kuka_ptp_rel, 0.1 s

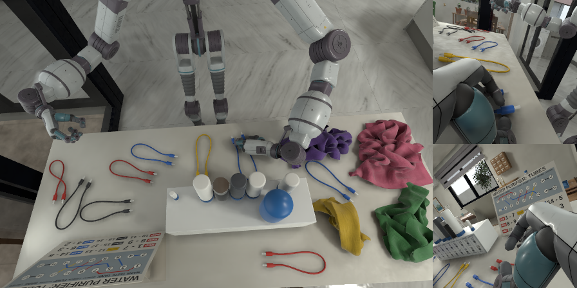R joints -2 32 34 98 106 -77 -7, 477 -471 184, 7 90 -43, 98 1 17, 12, tips 24 35 133, 26 81 135, 8 54 93. L joints 48 47 -63 79 123 -80 -55, 474 201 5, -67 -24 -70, -20 97 -15, 11, tips 24 -36 133, 26 -81 135, 9 -54 93. Torso joints 553. Base. Camera 953 87 970, -43 -2 -90, 5 100 -5

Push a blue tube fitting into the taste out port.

L: PTP_REL {A1 0.50, A2 0.06, A3 -0.71, A4 0.52, A5 -1.66, A6 0.58, A7 2.26}
L: GRIP(11.4)
